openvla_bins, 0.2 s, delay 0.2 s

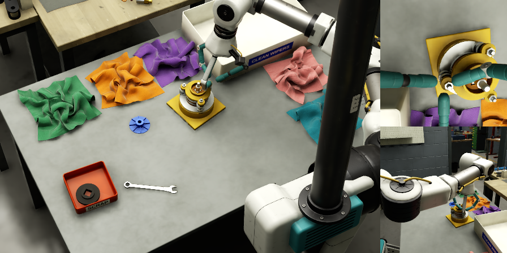R 58 -115 1795, -16 64 75, -99 -5 -16, 20, tips 0 -16 167, 16 9 167, -14 8 168. Base. Camera 1468, 6 -57 -82

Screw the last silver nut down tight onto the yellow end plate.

126 128 127 131 106 108 29 128 128 128 128 128 128 128 128 128 128 128 128
